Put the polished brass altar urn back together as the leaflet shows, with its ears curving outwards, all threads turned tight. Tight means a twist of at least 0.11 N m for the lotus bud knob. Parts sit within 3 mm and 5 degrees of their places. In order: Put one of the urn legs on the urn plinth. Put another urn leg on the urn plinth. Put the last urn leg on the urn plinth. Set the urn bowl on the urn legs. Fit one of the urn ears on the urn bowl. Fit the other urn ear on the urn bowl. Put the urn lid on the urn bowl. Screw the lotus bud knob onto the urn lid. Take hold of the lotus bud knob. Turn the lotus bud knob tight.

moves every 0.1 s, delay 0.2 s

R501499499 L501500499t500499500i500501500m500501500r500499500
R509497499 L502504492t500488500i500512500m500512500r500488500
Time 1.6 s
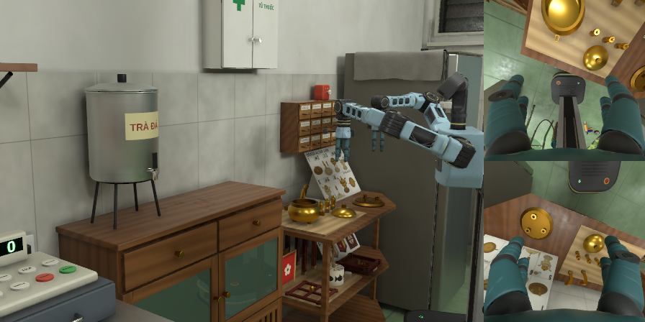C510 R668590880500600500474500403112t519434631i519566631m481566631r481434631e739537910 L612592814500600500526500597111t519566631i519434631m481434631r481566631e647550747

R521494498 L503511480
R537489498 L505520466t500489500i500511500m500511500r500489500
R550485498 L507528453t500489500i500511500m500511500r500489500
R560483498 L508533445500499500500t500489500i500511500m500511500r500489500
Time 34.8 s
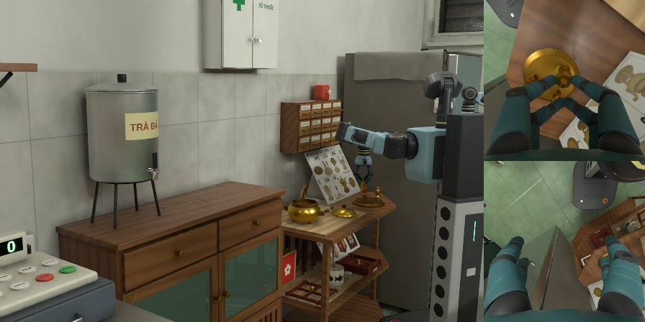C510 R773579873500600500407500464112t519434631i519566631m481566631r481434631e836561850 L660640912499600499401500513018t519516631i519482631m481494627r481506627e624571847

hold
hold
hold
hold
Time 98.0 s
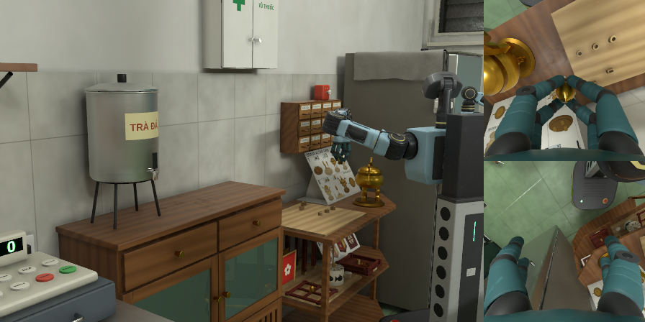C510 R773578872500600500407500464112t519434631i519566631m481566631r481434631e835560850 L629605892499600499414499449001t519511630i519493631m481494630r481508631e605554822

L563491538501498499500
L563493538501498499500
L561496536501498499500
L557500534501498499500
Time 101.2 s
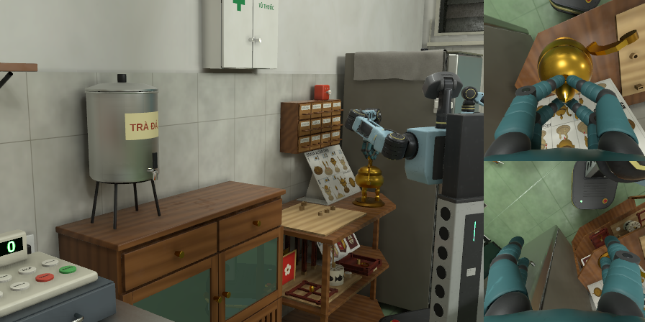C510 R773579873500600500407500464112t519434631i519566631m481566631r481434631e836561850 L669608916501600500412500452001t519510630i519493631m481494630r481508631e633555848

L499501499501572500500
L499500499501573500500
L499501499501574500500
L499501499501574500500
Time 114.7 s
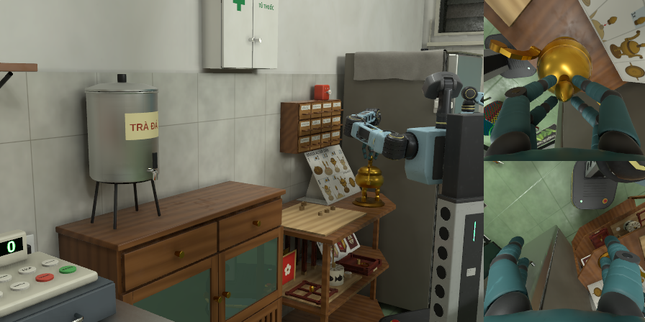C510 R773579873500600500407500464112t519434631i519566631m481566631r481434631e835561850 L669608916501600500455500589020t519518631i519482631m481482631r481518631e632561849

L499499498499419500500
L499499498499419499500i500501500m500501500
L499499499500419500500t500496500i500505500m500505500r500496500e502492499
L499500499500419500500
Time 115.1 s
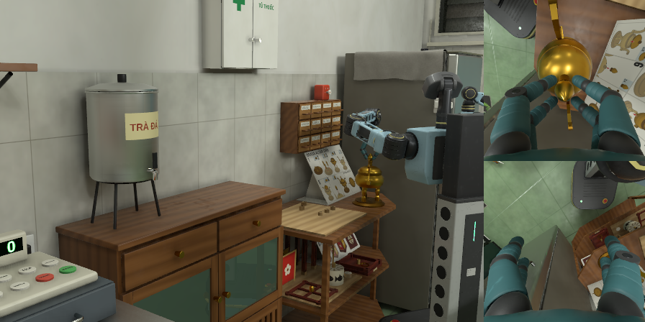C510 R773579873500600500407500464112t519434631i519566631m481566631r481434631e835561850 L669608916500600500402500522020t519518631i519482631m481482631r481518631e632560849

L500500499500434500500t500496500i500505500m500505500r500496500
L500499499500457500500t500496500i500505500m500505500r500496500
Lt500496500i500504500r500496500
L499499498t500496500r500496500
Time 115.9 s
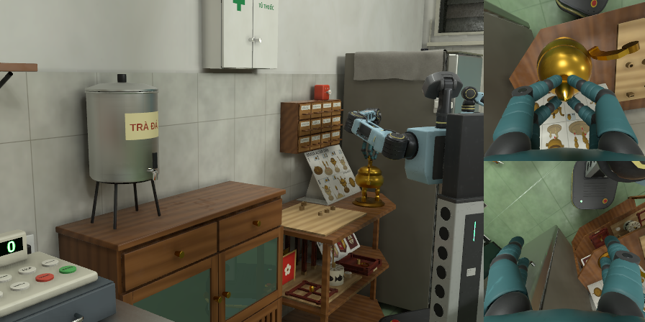C510 R773579873500600500407500464112t519434631i519566631m481566631r481434631e836561850 L669608916500600500424500435005t519511631i519490631m481490631r481511631e632558849

L499500499500540500500
L499500498500561500500
L499501498501574500500i500510496
L499501499501579500500t499495498i500511496m500510496r500490496
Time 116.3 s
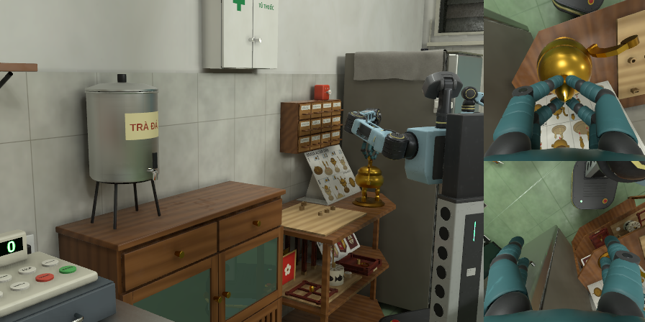C510 R773579872500600500407500464112t519434631i519566631m481566631r481434631e836561850 L669608916500600500412500453001t519509630i519491630m481493630r481510630e632559849

L499500499501581500500t499494497i500512495m500511495r500488495
L499500499500581500500i500513494
L499500499500581500500
L500500499501581500500
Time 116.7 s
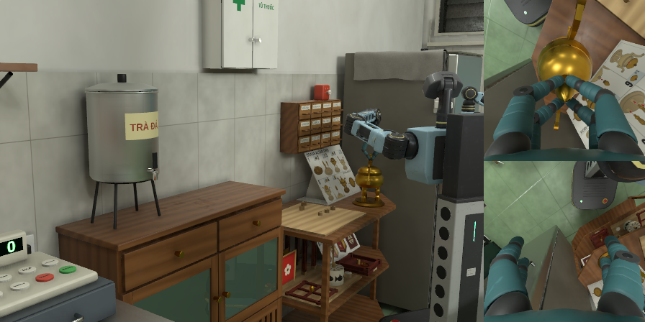C510 R773579872500600500407500464112t519434631i519566631m481566631r481434631e836561850 L669608916501600500403500525001t519509630i519492630m481493630r481509630e632560849

L500500499501582500500
L500500499501582500500
L500500499501582500500
L500500499501581500500
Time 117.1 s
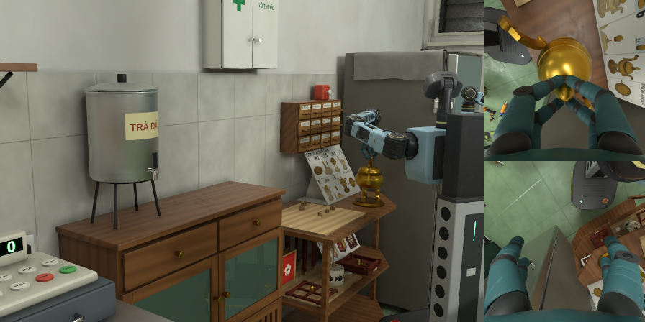C510 R773578872500600500407500464112t519434631i519566631m481566631r481434631e836561850 L669608916501600500468500595000t519509629i519492630m481493630r481509630e632562850

L500500499501581500500
L500500499501581500500
L500500499501582500500
L499500498501582500500
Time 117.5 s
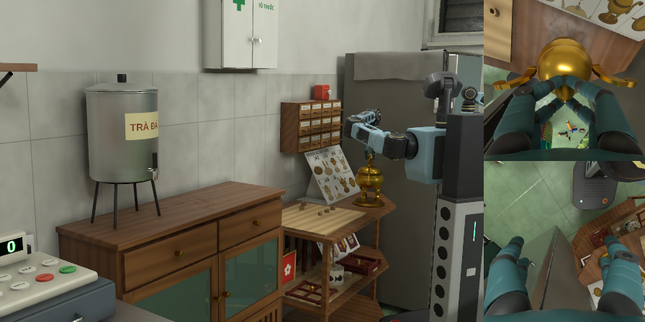C510 R773578872500600500407500464112t519434631i519566631m481566631r481434631e836561850 L669608916500600500553500585000t519509629i519492630m481493630r481509630e631564850

L499500498501582500500
L500500498500581500500
L500500498500581500500
L500501498500581500500
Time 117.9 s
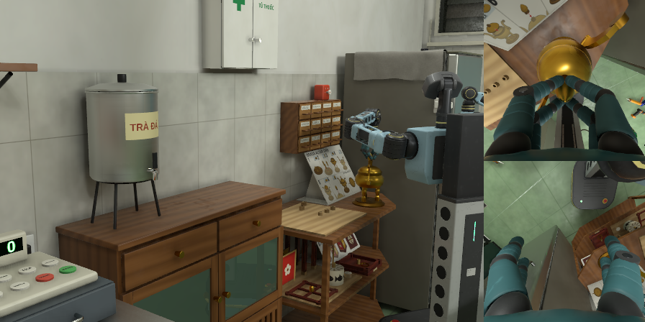C510 R773579873500600500407500464112t519434631i519566631m481566631r481434631e836561850 L669608916500600500599500512001t519509629i519492630m481494630r481509630e631565850

L500501498501582500500
L499500499501582499500
L499500498500582499500
L499500498500581500500
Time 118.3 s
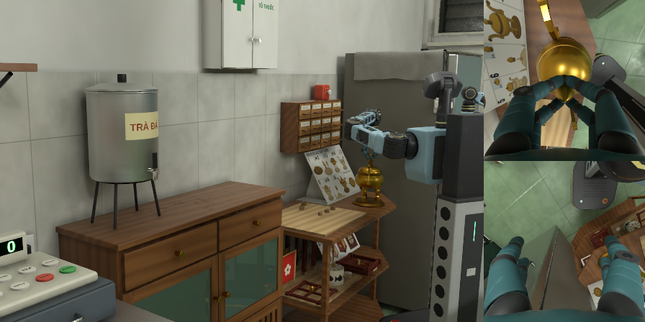C510 R773579873500600500407500464112t519434631i519566631m481566631r481434631e836561850 L669608916500600500573500431000t519509629i519492630m481494630r481509630e631566850

L499501498500581500500
L499500499501566500500t500496498i500510496m500509496r500491496
L499500499500542500500t500502500i500501499m500500499r500499499
L499500499500520500500t500508501i500493501m500491501r500507501
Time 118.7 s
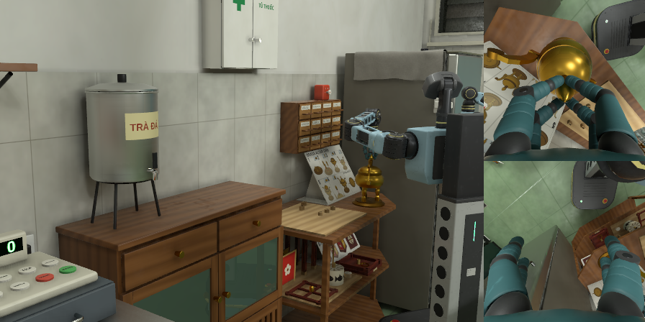C510 R773579873500600500407500464112t519434631i519566631m481566631r481434631e836561850 L669608916501600500493500400000t519509629i519492630m481494630r481509630e631566850

Lt499509501i500490501m500489501r500509501
Lt499509502i500490501m500488502r500509502
Lt500504501r500506501
L500500498i500498500m500497500r500502500
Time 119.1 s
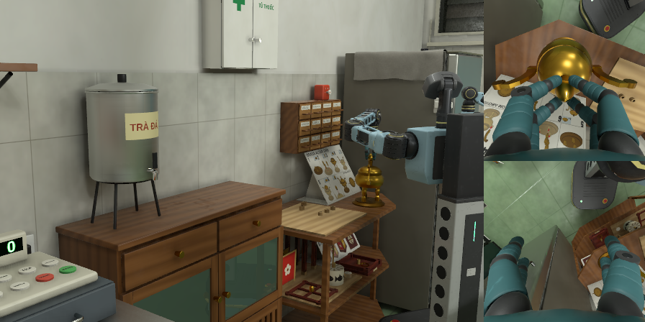C510 R773579872500600500407500464112t519434631i519566631m481566631r481434631e836561850 L669608916500600500467500405015t519516630i519485631m481486631r481515630e632567851

Lt500499500
L500500498500485500500m500501500
L499499499500461500500
L499499499500439500500
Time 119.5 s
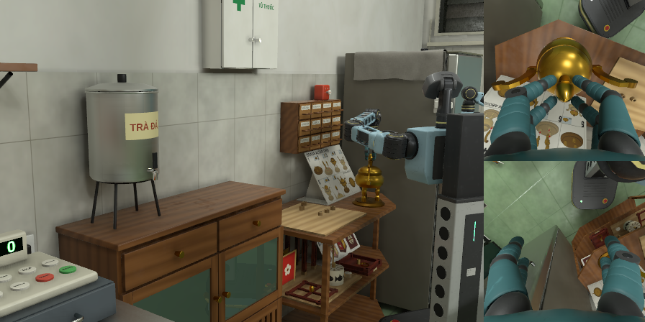C510 R773579872500600500407500464112t519434631i519566631m481566631r481434631e836561850 L669608916500600500468500405021t519519631i519481631m481481631r481518631e631567850

L499498499500426500500
L499498498500421500500
L499498498500419500500e500494499
L500499498500419500500
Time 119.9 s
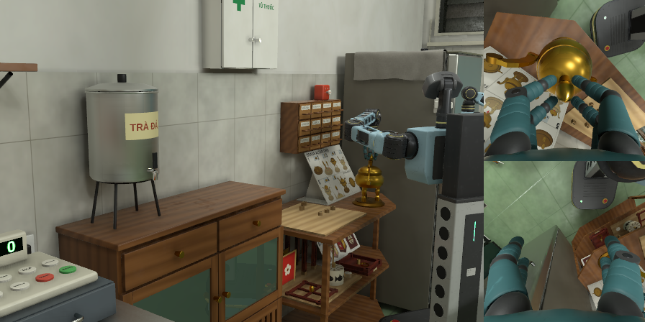C510 R773579873500600500407500464112t519434631i519566631m481566631r481434631e836561850 L669608916501600500529499404020t518518631i519481631m481482631r481518631e631566850

L500499499500419500500
L500499499500419500500
L499500499500419500500
L499500498500418500500
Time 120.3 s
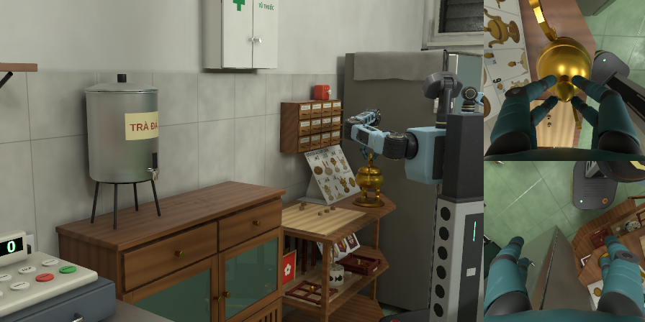C510 R773579872500600500407500464112t519434631i519566631m481566631r481434631e835561850 L669608916501600500592499461020t518518631i519481631m481482631r481518631e631565850

L499499498500418500500
L500499498500418500500
L500499499499419500500
L500500499499419500500
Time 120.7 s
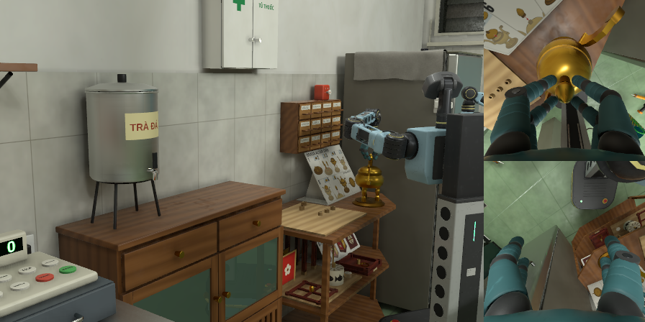C510 R773579873500600500407500464112t519434631i519566631m481566631r481434631e835561850 L669608916501600500588499547020t518518631i519481631m481482631r481518631e631564850

L500500499499419500500
L499500498500419500500
L499499498500419500500
L499499498500419500500
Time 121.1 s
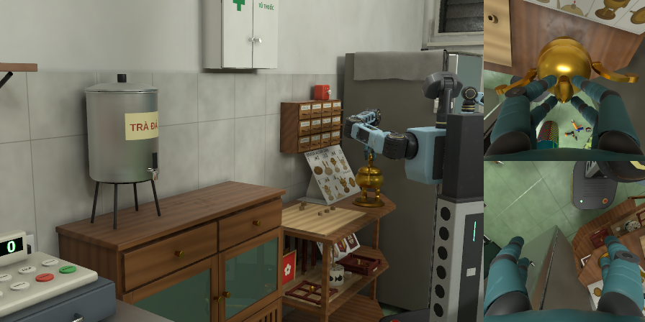C510 R773579873500600500407500464112t519434631i519566631m481566631r481434631e835561850 L669608916501600500519500598020t518518631i519481631m481482631r481518631e631563850

L500499499499419500500e503493499
L500499499499418500500
L500499499499418500500
L499499499500418500500
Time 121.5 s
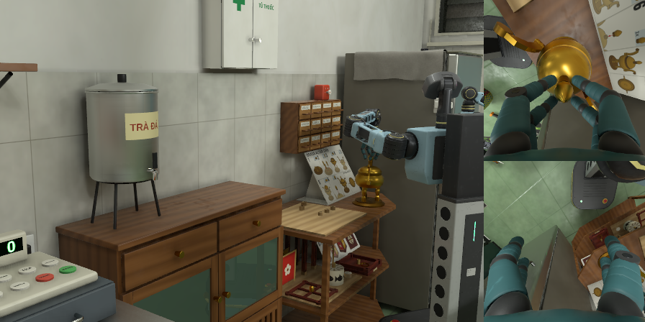C510 R773579872500600500407500464112t519434631i519566631m481566631r481434631e835561850 L669608916501600500437500577020t518518631i519481631m481482631r481518631e632561849

L499499499500419500500t500499500i500501500m500502500
L499500498500419500500t500495500i500505500m500506500r500496500
L499500498500419499500t500495500
L499500498500434499500t500495500i500505500m500506500r500496500
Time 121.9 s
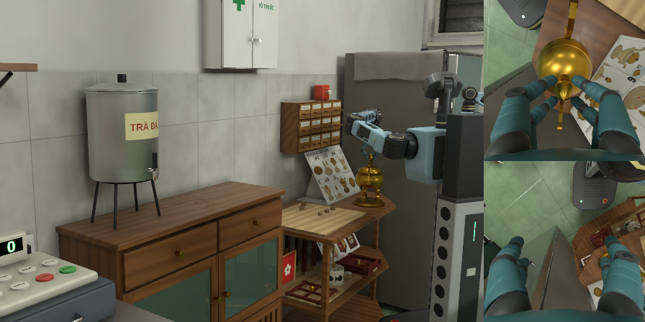C510 R773579872500600500407500464112t519434631i519566631m481566631r481434631e836561850 L669608916500600500400500500019t518517631i519482631m481483631r481518631e632559849

L499499499500458499500t500495500i500505500m500504500r500496500
Lr500496500
L500499499500493500500t500498499i500501499m500502499r500499500
Lt500496498i500506497m500507497r500495498
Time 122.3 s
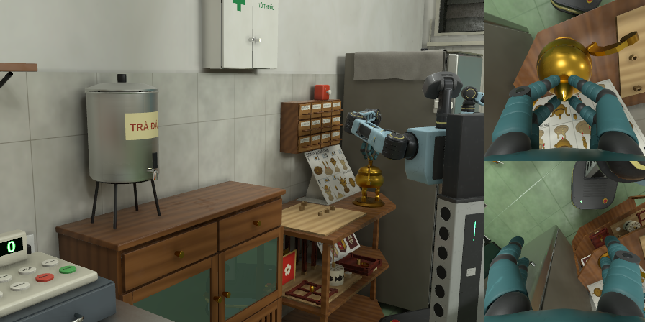C510 R773579872500600500407500464112t519434631i519566631m481566631r481434631e835561850 L669608916501600500422501438008t518512632i519487631m481489631r481513631e632558849

Lt500493496i500511495m500512495r500491496
Lm500511495
L499500498500515500500t500494498i500508497m500508497r500494498
L499500498500539500500
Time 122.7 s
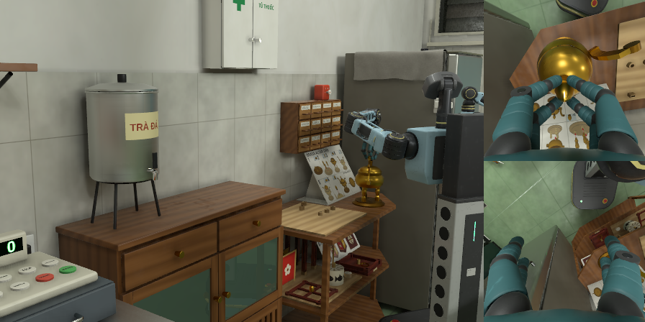C510 R773579873500600500407500464112t519434631i519566631m481566631r481434631e836561850 L669608916501600500424501435003t519510630i519490630m481492630r481510630e632558849

L499500498500561500500m500507497
L499500498500574500500i500508497r500494497
L499501498501579500500t499495498i500509496m500509496r500492497
L499501498501581500500t499494497i500511495m500510495r500491496
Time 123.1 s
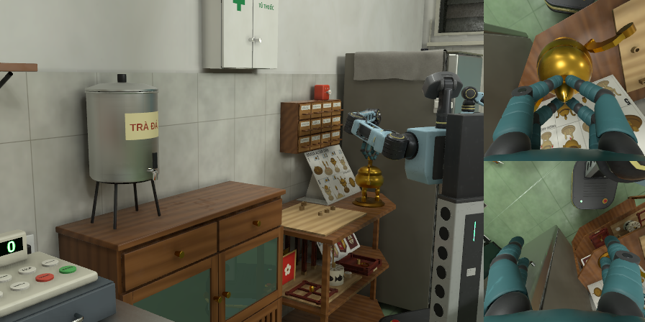C510 R773579873500600500407500464112t519434631i519566631m481566631r481434631e836561850 L669608916501600500404501471002t519509630i519490630m481493630r481510630e632559849

L499500499501581500500t500493497m500511495r500490496
L499500499501581500500i500511495
L499500499501581500500m500511495
L500500499501582500500t499494497
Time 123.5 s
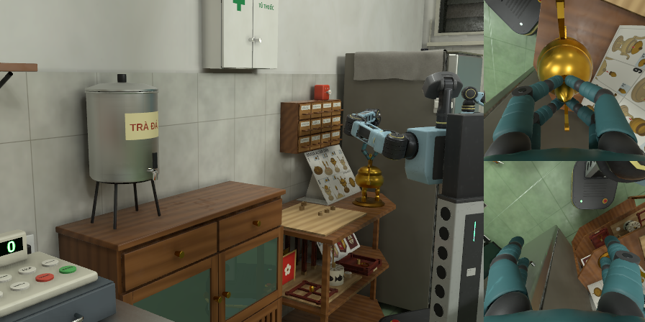C510 R773579872500600500407500464112t519434631i519566631m481566631r481434631e836561850 L669608916501600500416501555001t519508630i519491630m481493630r481509629e631561849

L499500499501582500500
L500500499501582500500
L500500499501581500500
L500500499501581500500
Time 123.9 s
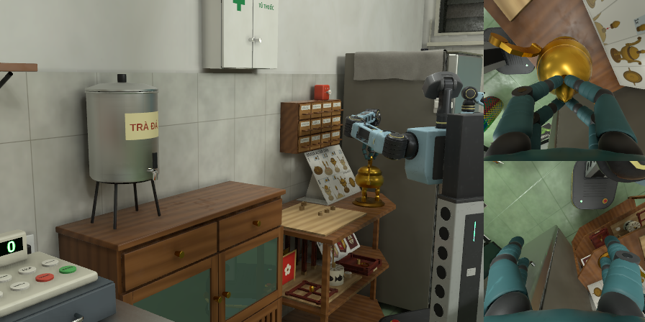C510 R773579872500600500407500464112t519434631i519566631m481566631r481434631e835561850 L669608916501600500490500599001t519507629i519491630m481494629r481508629e631563850

L500500499501581500500
L500500499501581500500
L500500499501582500500
L500500499501582500500
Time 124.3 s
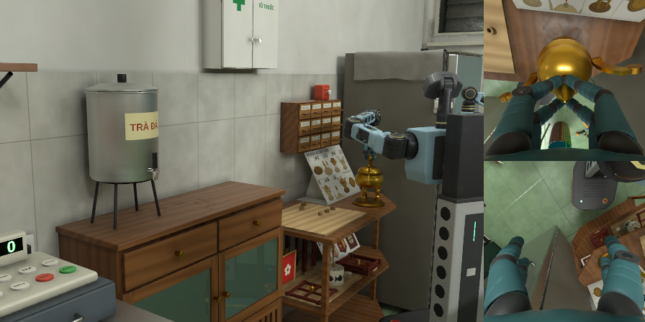C510 R773579873500600500407500464112t519434631i519566631m481566631r481434631e835561850 L669609916501600500570500571001t519507629i519491630m481494629r481508629e631564850

L500500499501582500500
L500500498501581500500
L499500498500581500500
L499500498500581500500
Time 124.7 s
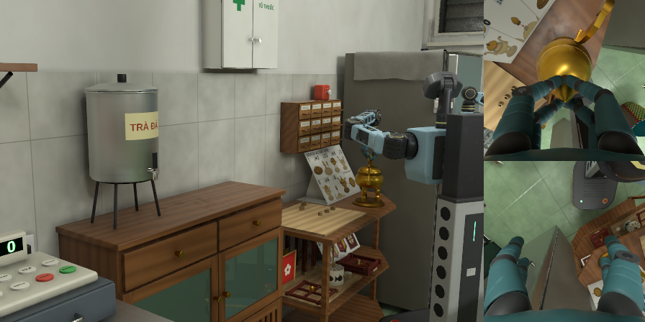C510 R773579873500600500407500464112t519434631i519566631m481566631r481434631e836561850 L669609916500600500600500490001t519507629i519491630m481494629r481508629e631565850

L500500498500581500500
L500500498500581499500
L499500498501582500500
L499500498501581500500
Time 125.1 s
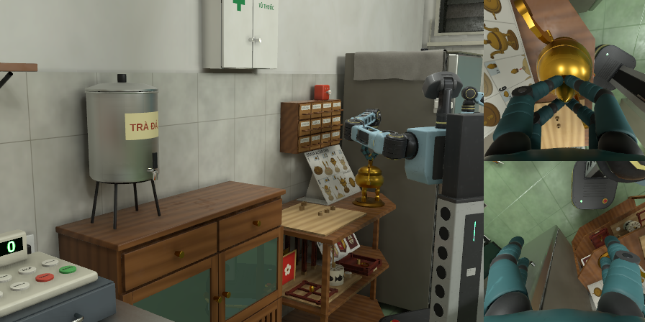C510 R773579873500600500407500464112t519434631i519566631m481566631r481434631e836561850 L669609916500600500556500417001t519507629i519491630m481495629r481508629e631566850

L499500498501566500500t499496498i500509496m500507496r500494497
L499500499500542500500t499502500i500501499m500499499r500500499
Lt499509501i500494501m500490501r500508501
Lt499510502i500491502m500488502r500509502
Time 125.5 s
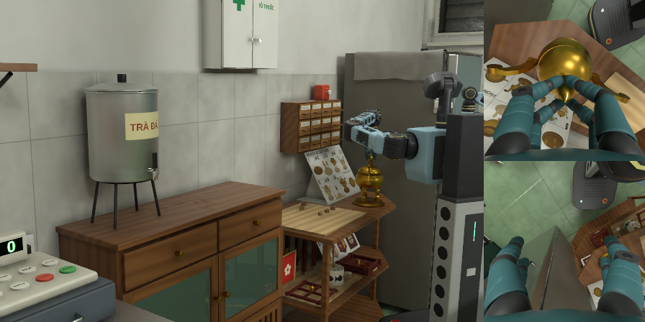C510 R773579872500600500407500464112t519434631i519566631m481566631r481434631e836561850 L669609916500600500478501402001t519508629i519491630m481494629r481508629e631567850

Lt499510502i500491502m500487502r500510502
L499500498500501500500t499507501i500494501m500492501
Lt500502500i500498500m500497500r500503500
Lt500499500r500501500
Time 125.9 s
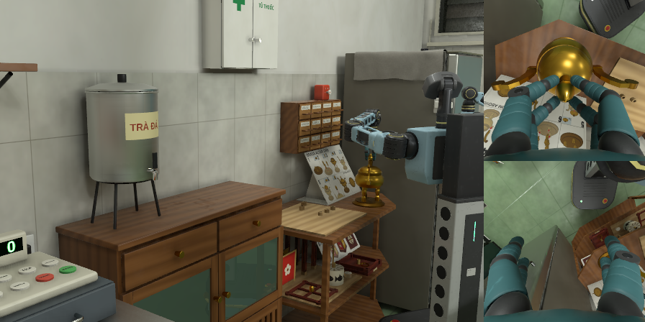C510 R773579872500600500407500464112t519434631i519566631m481566631r481434631e836561850 L669609916501600500468500405019t518518631i519483631m481483631r481517631e631567850

L500499499500486500500m500501500r500499500
L500499499500464500500
L500499499500443500500
L499498499500431500500
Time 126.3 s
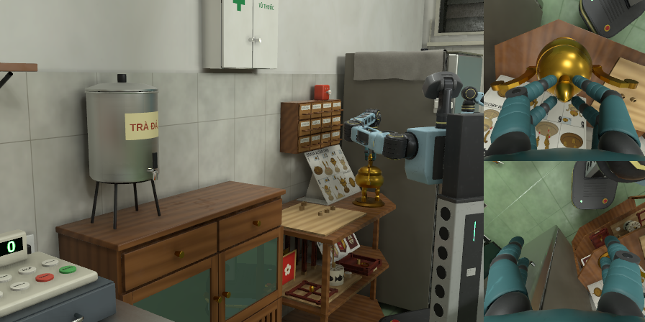C510 R773579872500600500407500464112t519434631i519566631m481566631r481434631e835561850 L669609916500600500474500404020t518519631i519482631m481481631r481519631e631567850

L499497498500427500500e500494499
L499498498500425500500
L499498498500425500500
L500499499500425500500
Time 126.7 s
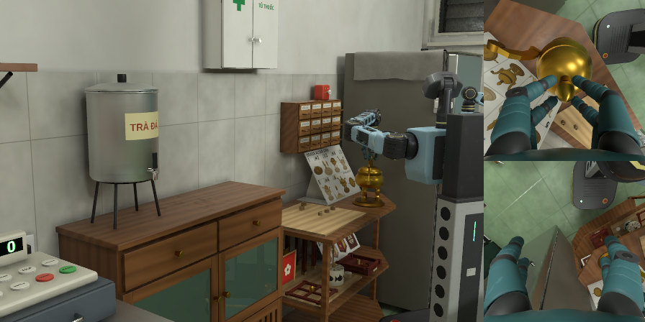C510 R773579873500600500407500464112t519434631i519566631m481566631r481434631e836561850 L669608916500600500544500410020t518518631i519482631m481482631r481518631e631566850

L499499499500425500500
L500500499500425500500
L499500498500425500500
L500499498500424500500
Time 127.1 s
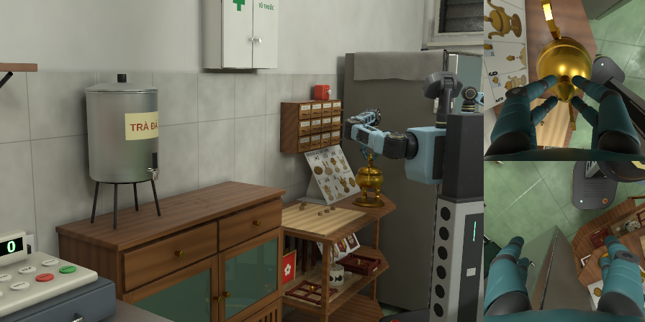C510 R773579873500600500407500464112t519434631i519566631m481566631r481434631e836561850 L669608916500600500595500470020t518518631i519482631m481482631r481518631e631565850

L500499498500424500500
L500499499500425500500
L499499499500425500500
L499499499500425500500
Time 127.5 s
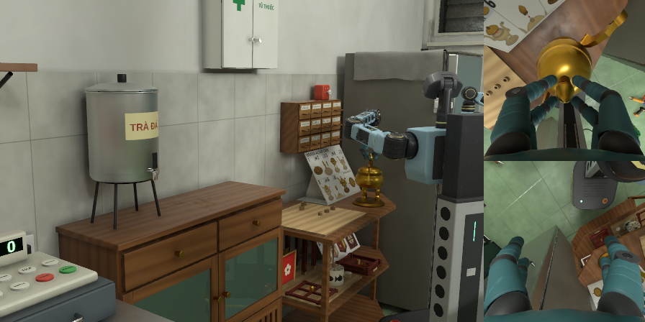C510 R773579872500600500407500464112t519434631i519566631m481566631r481434631e836561850 L669608916500600500587500550020t518518631i519482631m481482631r481518631e631564850

L499500498499425500500
L500500498499425500500
L500500498499425500500e502494499
L500499499500424500500
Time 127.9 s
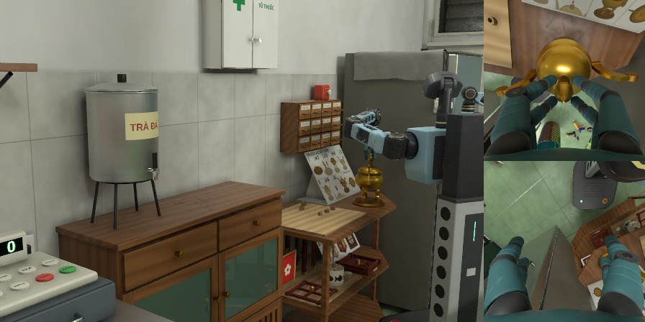C510 R773579873500600500407500464112t519434631i519566631m481566631r481434631e836561850 L669608916500600500533500594020t518518631i519482631m481482631r481518631e631563850

L499499499500424500500
L499499499500425500500t500498500i500501500m500501500r500499500
L499500498500425500500t500495500i500505500m500505500r500495500
L499500499500425500500t500495500
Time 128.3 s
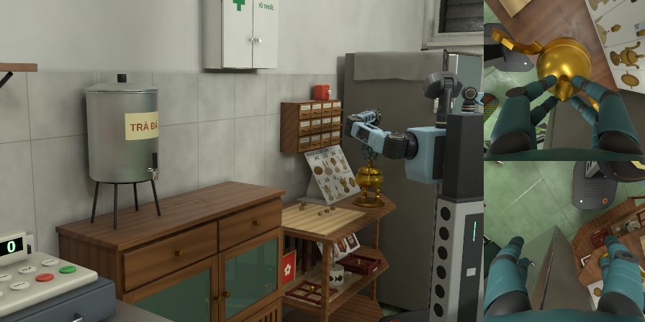C510 R773579873500600500407500464112t519434631i519566631m481566631r481434631e836561850 L669608916500600500453500588020t518518631i519482631m481482631r481518631e632561849

L500499499500439499500t500494500i500505500m500505500r500495500
L500499499500461499500t500495500i500505500m500505500r500495500
Lt500498499i500503499m500502499r500498499
Lt500496497i500508496m500506497r500494497
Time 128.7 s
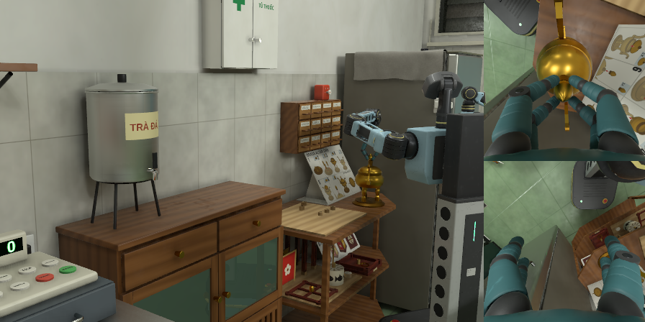C510 R773579872500600500407500464112t519434631i519566631m481566631r481434631e836561850 L669608916500600500403500523010t518512631i519486631m481487631r481513631e632560849

Lt500495497i500509496m500508496r500492496
Lr500493497
L499499498500500500500t500495499m500507498r500493498
Lr500494498
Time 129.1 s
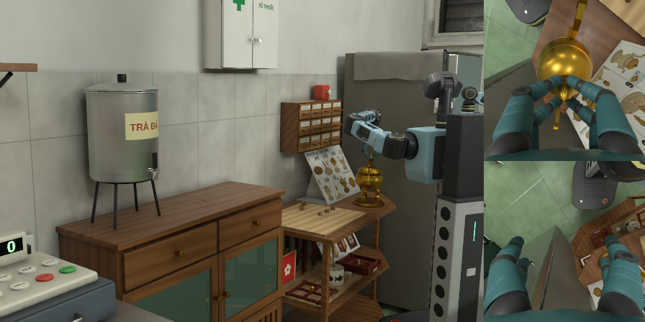C510 R773579873500600500407500464112t519434631i519566631m481566631r481434631e836561850 L669608916501600500401501513002t519509630i519490630m481490630r481509629e632560849

Lt500496499i500507497
L499500498500513500500i500508497m500507497r500494497
L499501498500533500500t500496498m500508497
L499502498500551500500r500493497
L499502498500561500500
L499503499501566500500t500495498i500510496m500508497r500492497
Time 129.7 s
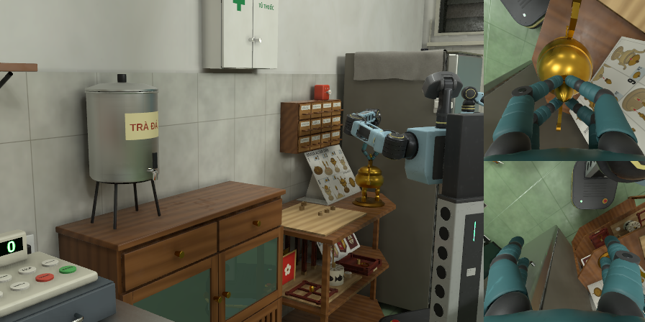C510 R773579873500600500407500464112t519434631i519566631m481566631r481434631e836561850 L669609916501600500405501531001t519508630i519491630m481491630r481509629e631561849

L499503499501567500500t500494498i500511495m500510496r500490496
L499502499501568500500t500493497i500512495m500511495r500489495
L499502499501568500500
L499502499500568500500
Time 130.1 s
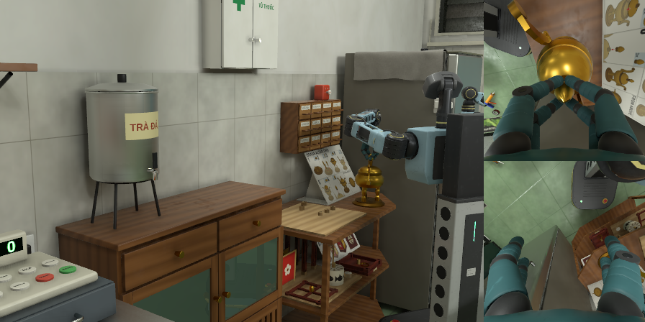C510 R773579872500600500407500464112t519434631i519566631m481566631r481434631e836561850 L669609916501600500447500585000t519507629i519491630m481492629r481508629e631562850

L499502499501568500500
L499502499501568500500
L499502499501568500500
L499502499501562500500
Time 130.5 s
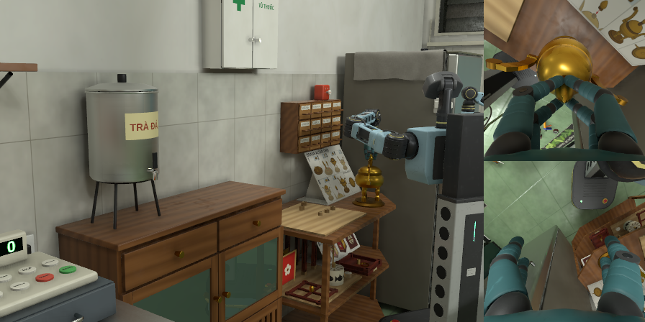C510 R773579872500600500407500464112t519434631i519566631m481566631r481434631e835561850 L669609916501600500518500598000t519507629i519492630m481492629r481508629e631563850

L499502499501551500500
L499502499501542500500
L499502499500536500500
L499502499500534500500
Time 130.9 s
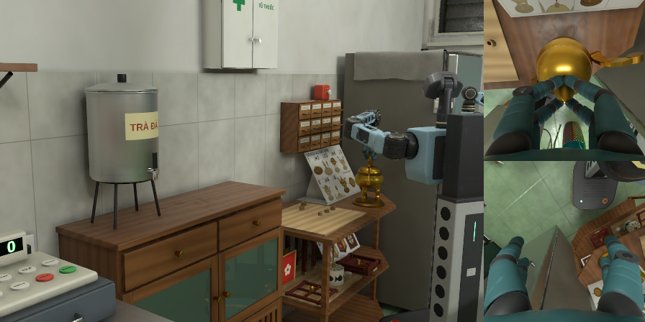C510 R773579872500600500407500464112t519434631i519566631m481566631r481434631e836561850 L669609916501600500574499567000t519507629i519492630m481492629r481508629e631564850

L499502499500534500500
L499502499500534500500
L500502499501533500500
L500501499501529500500
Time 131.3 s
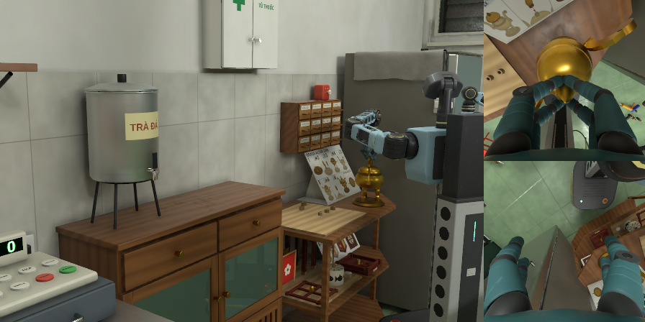C510 R773579872500600500407500464112t519434631i519566631m481566631r481434631e835561850 L669609916501600500594499535000t520506629i519492630m481495628r481509629e631565850

L500501499500523500500
L500502499500517500500
L499499499500499500500
hold
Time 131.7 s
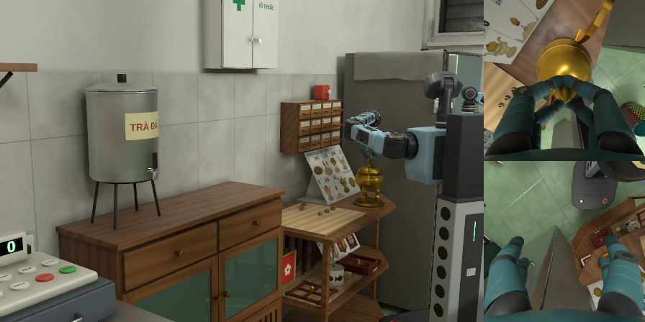C510 R773579872500600500407500464112t519434631i519566631m481566631r481434631e836561850 L669609916500600500600500506000t520504628i519492630m481497628r481509629e631565850

hold
hold
hold
L500501499500499500500t498497499i500509496m500504498r500490496
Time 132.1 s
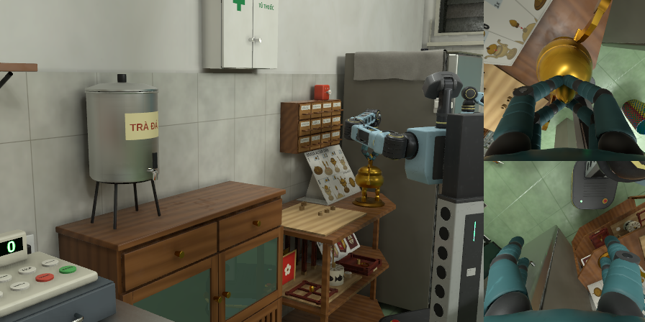C510 R773579872500600500407500464112t519434631i519566631m481566631r481434631e836561850 L669609916500600500600500509000t520505628i519492630m481496628r481508629e631565850

L500501498500498500500t499499500i500507497m500502499r500493498
Lt499503501i500502499m500497501r500498499
L499501498500498500500t499511502i500493501m500489503r500507501
Lt499516502i500487501m500483503r500513501
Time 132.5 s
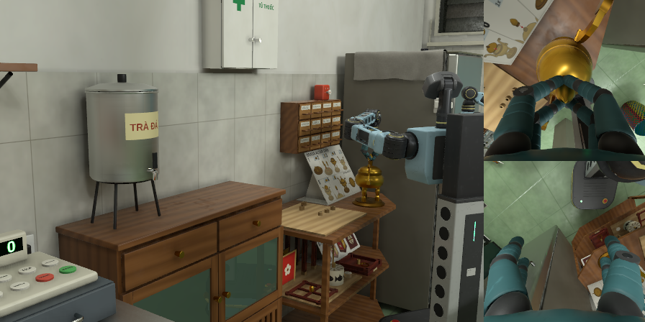C510 R773579872500600500407500464112t519434631i519566631m481566631r481434631e836561850 L669609916500600500599500511000t520506629i519492630m481495628r481508630e631565850

Lt499516502i500486501m500482503r500514502
L500501499t499512502i500489501r500514502
Lt499504500i500495500m500495500r500506500
Lt499500500r500501500
